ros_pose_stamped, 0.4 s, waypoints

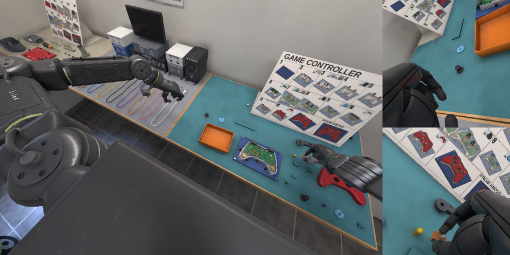R 485 -300 56, 6 -1 -100, 100 -4 6, 3, tips 13 29 104, 14 51 105, 5 38 53, -9 35 47, -18 36 43. L 431 299 123, 0 0 -100, -64 77 0, 12, tips 14 -22 90, 14 -57 92, 6 -37 63, -9 -34 56, -18 -33 50. Base. Head 29 59. Camera 112 33 564, 45 25 -85, 48 -88 0
right_pose: {position: {x: 0.4850, y: -0.3002, z: 0.0565}, orientation: {x: 0.719, y: 0.694, z: 0.020, w: 0.023}}
right_gripper: {position: 0.0029}
right_thumb: {thumb_x: 0.0128, thumb_y: 0.0288, thumb_z: 0.1042}
right_index: {index_x: 0.0139, index_y: 0.0508, index_z: 0.1052}
right_middle: {middle_x: 0.0055, middle_y: 0.0378, middle_z: 0.0528}
right_ring: {ring_x: -0.0087, ring_y: 0.0353, ring_z: 0.0467}
right_little: {little_x: -0.0184, little_y: 0.0355, little_z: 0.0425}
left_pose: {position: {x: 0.4315, y: 0.2994, z: 0.1230}, orientation: {x: -0.340, y: 0.940, z: -0.001, w: 0.001}}
left_gripper: {position: 0.0123}
left_thumb: {thumb_x: 0.0142, thumb_y: -0.0221, thumb_z: 0.0904}
left_index: {index_x: 0.0142, index_y: -0.0572, index_z: 0.0916}
left_middle: {middle_x: 0.0056, middle_y: -0.0368, middle_z: 0.0626}
left_ring: {ring_x: -0.0086, ring_y: -0.0341, ring_z: 0.0555}
left_little: {little_x: -0.0182, little_y: -0.0325, little_z: 0.0499}
base: {forward: 0.0000, left: 0.0000, turn_left: 0.000}
head: {pan: 0.502, tilt: 1.024}

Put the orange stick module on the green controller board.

right_pose: {position: {x: 0.4389, y: -0.1725, z: 0.0608}, orientation: {x: 0.716, y: 0.698, z: 0.021, w: 0.018}}
right_gripper: {position: 0.0000}
right_thumb: {thumb_x: 0.0136, thumb_y: 0.0371, thumb_z: 0.1019}
right_index: {index_x: 0.0150, index_y: 0.0421, index_z: 0.1023}
right_middle: {middle_x: 0.0055, middle_y: 0.0378, middle_z: 0.0527}
right_ring: {ring_x: -0.0089, ring_y: 0.0355, ring_z: 0.0466}
right_little: {little_x: -0.0181, little_y: 0.0355, little_z: 0.0424}
left_pose: {position: {x: 0.4316, y: 0.2996, z: 0.1228}, orientation: {x: -0.340, y: 0.940, z: -0.001, w: 0.001}}
left_thumb: {thumb_x: 0.0143, thumb_y: -0.0216, thumb_z: 0.0904}
left_index: {index_x: 0.0147, index_y: -0.0574, index_z: 0.0914}
left_middle: {middle_x: 0.0056, middle_y: -0.0368, middle_z: 0.0623}
left_ring: {ring_x: -0.0086, ring_y: -0.0341, ring_z: 0.0556}
left_little: {little_x: -0.0180, little_y: -0.0325, little_z: 0.0500}
